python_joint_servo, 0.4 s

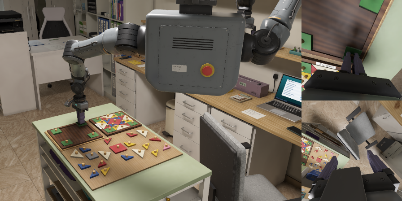R joints 140 29 -129 98 -75 40 149, 496 -219 531, 0 0 -100, 0 -100 0, 94. L joints 55 63 -95 54 -51 7 48, 403 619 47, 0 1 -100, 60 80 1, 11. Torso joints 708. Base. Camera -1138 -34 866, 91 15 -39, 17 -99 2
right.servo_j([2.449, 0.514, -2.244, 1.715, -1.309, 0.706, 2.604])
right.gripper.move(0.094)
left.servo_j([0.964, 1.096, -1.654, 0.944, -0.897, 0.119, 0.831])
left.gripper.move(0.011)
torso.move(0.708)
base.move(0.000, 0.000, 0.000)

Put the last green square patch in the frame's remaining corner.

left.servo_j([0.949, 1.063, -1.654, 0.898, -0.885, 0.132, 0.834])
left.gripper.move(0.000)
